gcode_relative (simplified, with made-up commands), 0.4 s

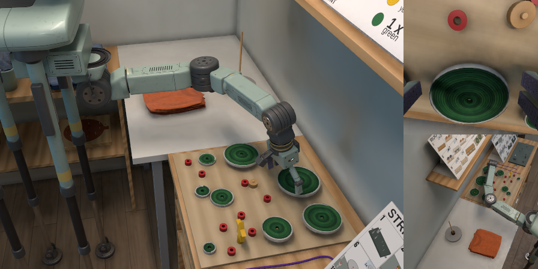R 797 -320 853, 22 7 -97, -33 95 0, 120. Base. Camera 450 -1233 1728, 8 80 -60, 99 -10 0

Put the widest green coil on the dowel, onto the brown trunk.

G91 G1 X1.9 Y1.1 Z-22.9
